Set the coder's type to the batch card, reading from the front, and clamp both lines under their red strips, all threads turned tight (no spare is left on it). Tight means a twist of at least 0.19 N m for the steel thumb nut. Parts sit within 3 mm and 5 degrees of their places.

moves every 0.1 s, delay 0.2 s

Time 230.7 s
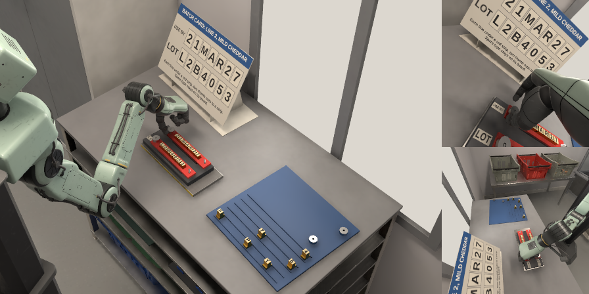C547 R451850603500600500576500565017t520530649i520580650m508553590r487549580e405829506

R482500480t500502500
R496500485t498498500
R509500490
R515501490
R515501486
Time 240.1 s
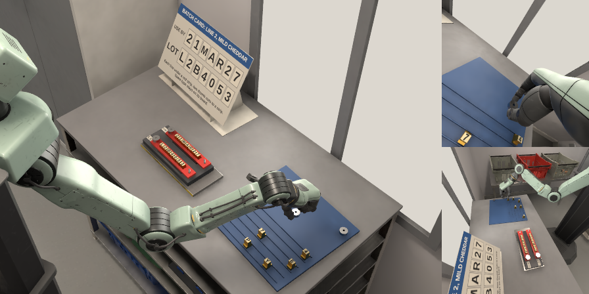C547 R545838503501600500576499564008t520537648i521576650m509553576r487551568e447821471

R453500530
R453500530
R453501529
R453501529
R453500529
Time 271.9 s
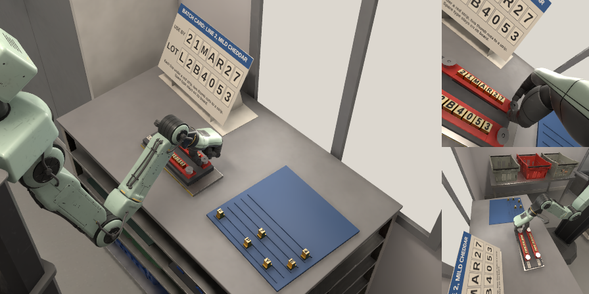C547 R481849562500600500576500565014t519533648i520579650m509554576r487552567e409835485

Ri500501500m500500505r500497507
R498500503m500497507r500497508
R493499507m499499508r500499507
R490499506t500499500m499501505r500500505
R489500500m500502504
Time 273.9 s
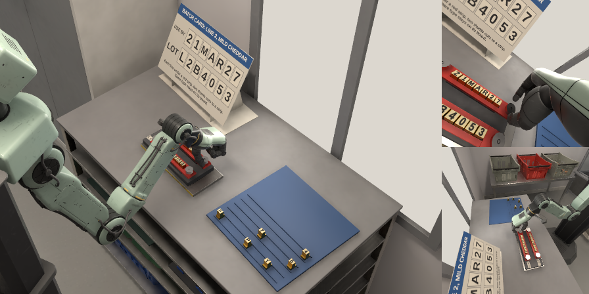C547 R482849565500600499576500565020t517527649i521579650m508553589r487549579e411834487

R485500493t505508500
R488500486t500502500
R498500487t498499500
R507500489
R511501486
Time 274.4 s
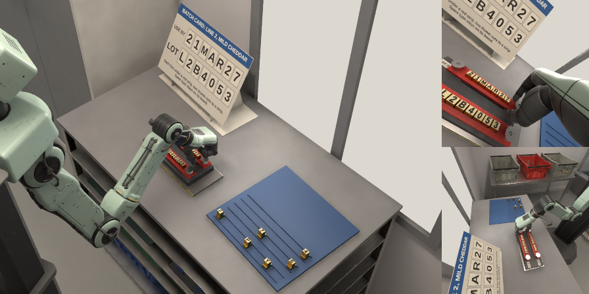C547 R477849562501600500576499565015t521534649i521582650m508553589r487549579e407836484

R510501483t499499500i499496500
R507500483i499494500
R510499494i500493499
R519500512i500495499
R518501519i500500499
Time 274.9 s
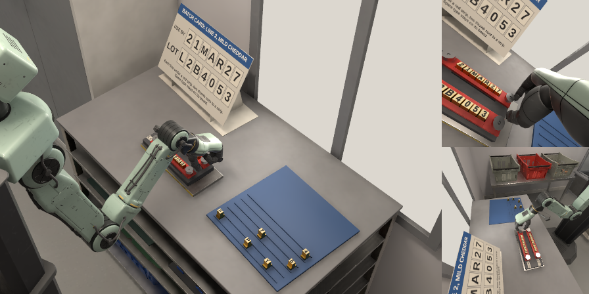C547 R482849555500600500576500565015t519532649i520580650m508553589r487549579e409836482

R504501514i500501500
R491499509
R485498510t502501500
R486500512i500501500
R489500514t507504499
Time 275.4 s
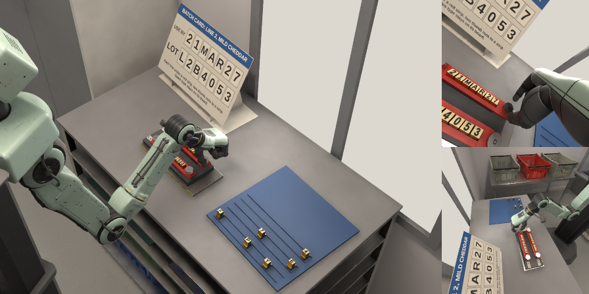C547 R484849562500600499576500565018t514529649i520580650m508553589r487549579e411834486

R489500507t507506499
R485500494t505507499
R488500485t501502500
R498500486t498500500
R507500489t498499500
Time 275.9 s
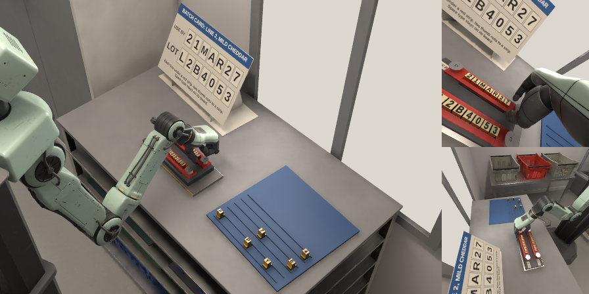C547 R477849562501600500576500565015t522533648i521582650m508553589r487549579e407835484

R511501487t498499500i499497500
R510501484
R507500483i499493499
R510499494i500492499
R520500512
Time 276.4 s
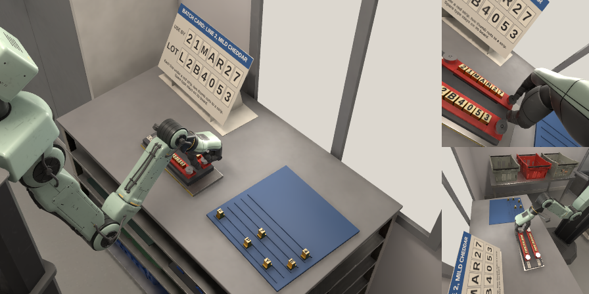C547 R481849556500600500576500565016t520533648i520583651m508553589r487549579e408836482

R518501519i500500499
R503501514i500502500
R490499509
R486498510
R486500512t506501500
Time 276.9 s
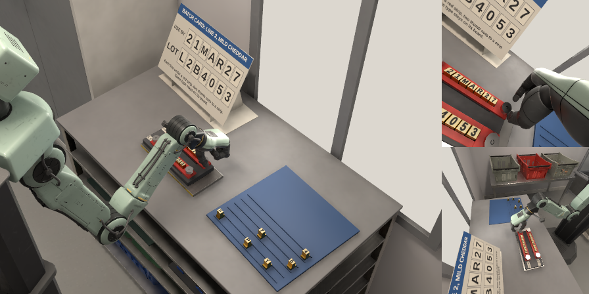C547 R485849562500600499576500565016t515531648i521580650m508553589r487549579e412834486

R489500514t507504500
R489500507t507506500
R485500494t505507499
R488500485t500502500
R498500486t498500500
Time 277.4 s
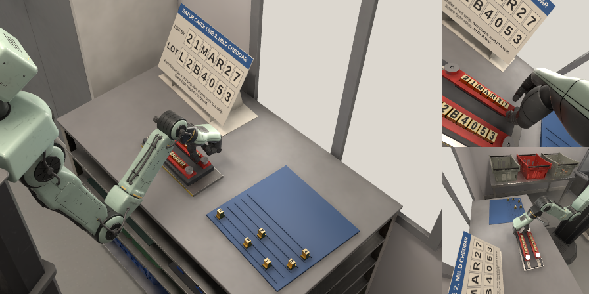C547 R478850565500600499576500565014t522533649i521580650m508553589r487549579e409835486

R507500489t497499500
R511501487
R510501484
R507500483i499494499
R504499487i500493499
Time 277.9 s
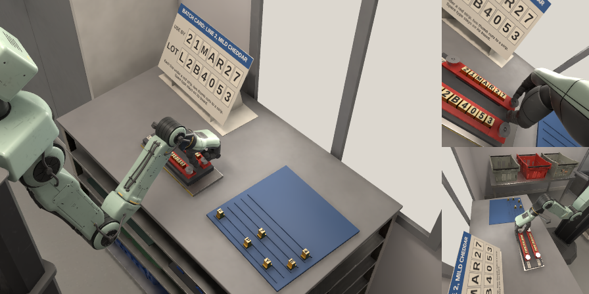C547 R481850557500600500576500565017t519532649i520585651m508553589r487549579e408836482

Ri500494499
Ri500499500
Ri500501500
Ri500502500
R506500506
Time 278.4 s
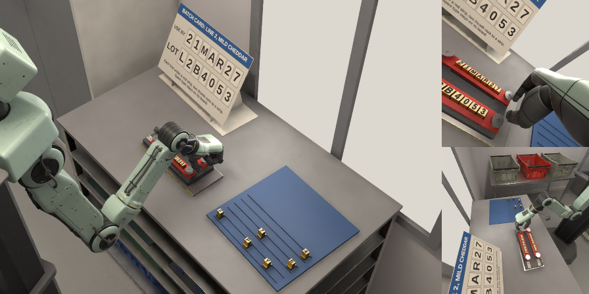C547 R482849555500600500576500565014t519532649i520579650m508553589r487549579e408836481

R518500516
R517500520
R503500514
R491500509
R486499510
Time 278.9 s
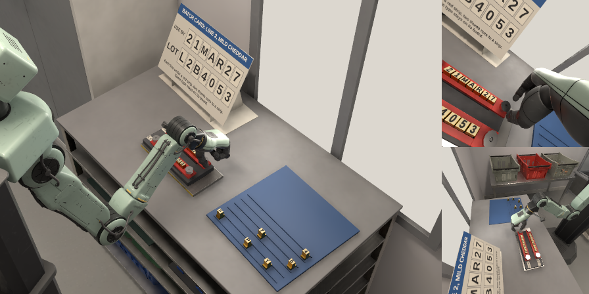C547 R486850561500600499576501565016t516532648i521580650m508553589r487549579e412834486

R486500512t506501500
R488500514t508504500
R489500507t508506500
R485500494t505507499
R488500485t500502500
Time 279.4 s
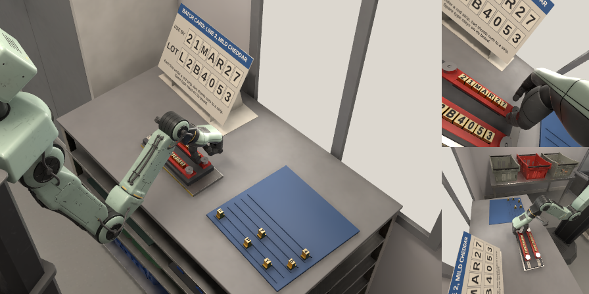C547 R479850566500600499576500565015t522532649i521580650m508553589r487549579e410834487

R498500486t498500500
R507500489t497499500
R511501487t498499500i499498500
R510501484
R507500483i499494499
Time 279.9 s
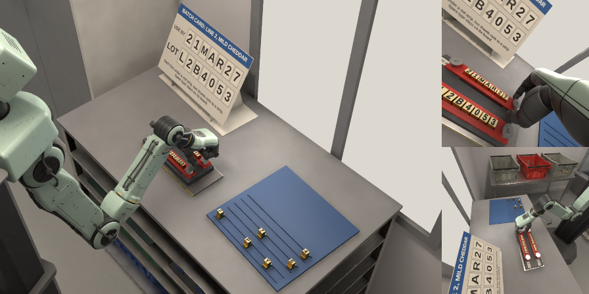C547 R480850559500600500576500565017t520533649i520585651m508553589r487549579e408836483

R510499493i500492499
R520500511
R518501520i500499500
R503501515i500502500
R490499509
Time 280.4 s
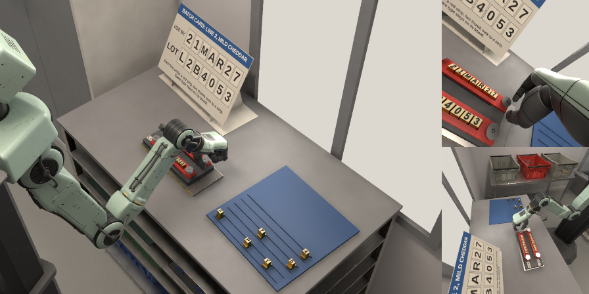C547 R487850560500600500576500565014t520532649i520578650m508553589r487549579e412834485

R485498510
R486500512t505502500
R489500514t507504500
R489500506t507506499
R485500493t505507499
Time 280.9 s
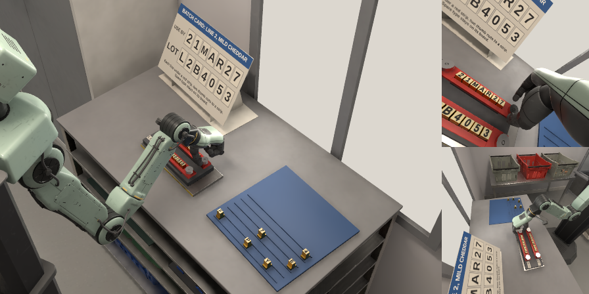C547 R481850565500600500576500565020t518528649i521580650m508553589r487549579e411834487

R488500486t500502500
R498500487t498499500
R507501489
R511501486t498499500
R510500483i499496499
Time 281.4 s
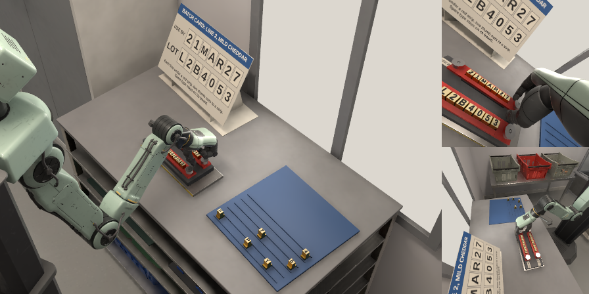C547 R479850561501600500576500565017t520532648i521585651m508553589r487549579e407836483

R507500483i499493499
R511500494i500492499
R520500511i500494499
R518500519i500499500
R503501515i500502500
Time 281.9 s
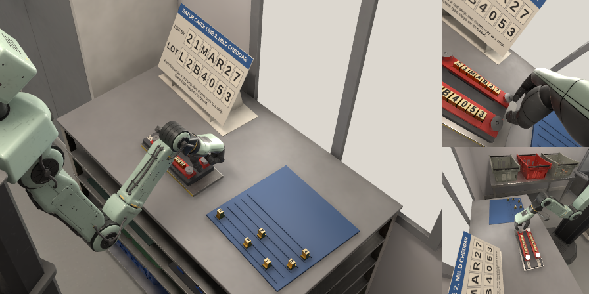C547 R485850558500600500576500565014t519532649i520578650m508553589r487549579e411835484

R490500510
R485499510
R486499512t506501500
R489500513t508504500
R489500506t508506499
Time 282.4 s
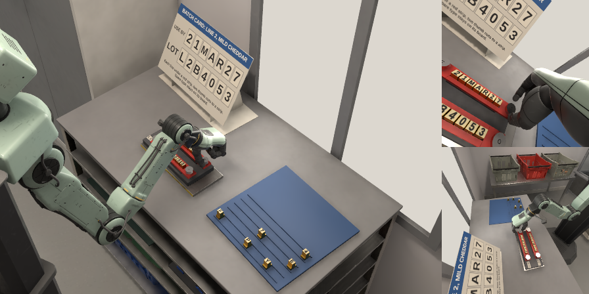C547 R482850565500600500576500565020t517527649i521580650m508553589r487549579e411834487

R485500494t505507499
R488500486t500502500
R498500487t497500500
R507500489t497499500
R511501486t498499500
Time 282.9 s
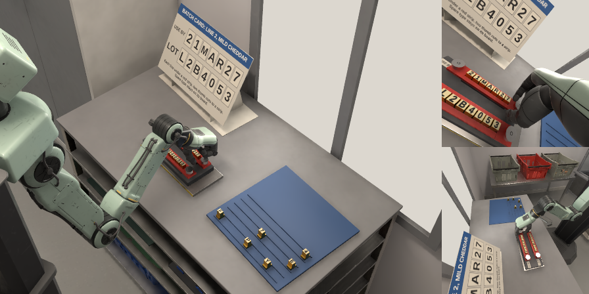C547 R477850562501600500576499565015t521533648i521582650m508553589r487549579e407836484

R510501483
R507500483i499494499
R510499494i500492499
R520500511
R518501519i500499500
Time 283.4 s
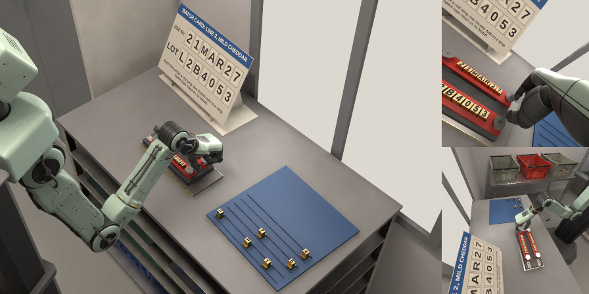C547 R483850556500600500576500565014t519532648i520579650m508553589r487549579e408836482

R503501515i500502500
R491499510
R486498510
R486500512t506501500
R488500514t508504500
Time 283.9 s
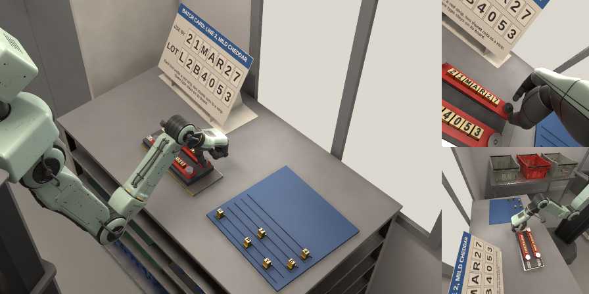C547 R484850562500600499576500565019t514529649i521580650m508553589r487549579e411834486

R493500510t508507500
Rt504507499
R500500500t500502500
Rt498499500
hold
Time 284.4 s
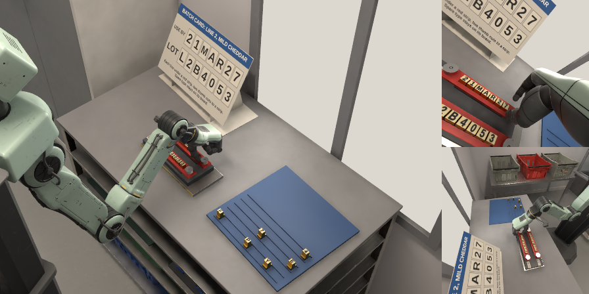C547 R481850566500600500576500565014t522533649i521580650m508553589r487549579e410834488

R495500496t498499500
R487500489
R488500485
R499500487
R507501489
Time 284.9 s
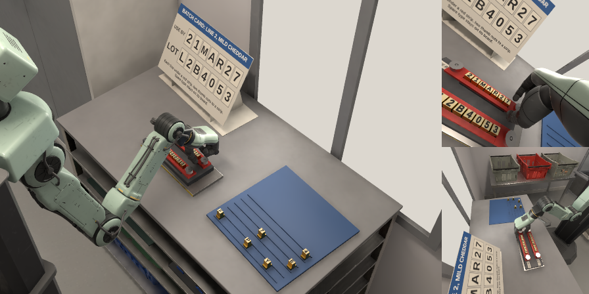C547 R477850563501600500576500565015t520532649i521580650m508553589r487549579e407836484

R511501487i499498500
R510500484i499495500
R507500483
R510500494i500492499
R520500512
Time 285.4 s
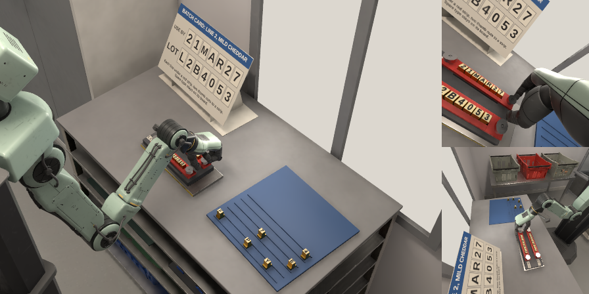C547 R481850556500600500576500565016t520532649i520583651m508553589r487549579e408836481

R518500519i500500499
R503500514i500502500
R490500510
R486499510
R487499512t506502500
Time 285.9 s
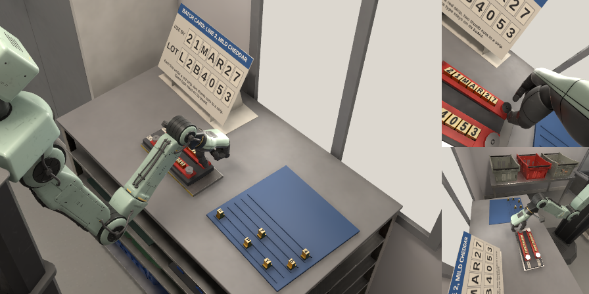C547 R485850562500600499576500565016t515531649i521580650m508553589r487549579e412834486

R489500514t507504500
R488501507t508507499
R485500494t505508499
R488500485t500502500
R498499486t498499500
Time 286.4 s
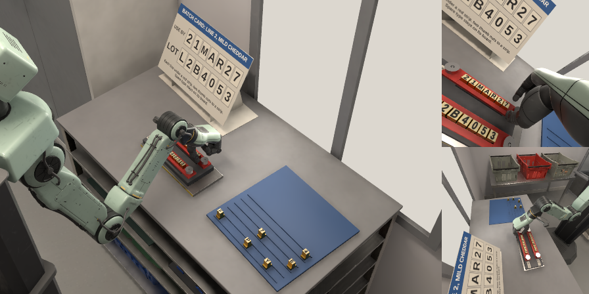C547 R478850565500600499576500565014t522533648i521580650m508553589r487549579e408835486

R507500489t497498500
R511501487
R510501483i499496499
R508500482i499493499
R507500491i500491498
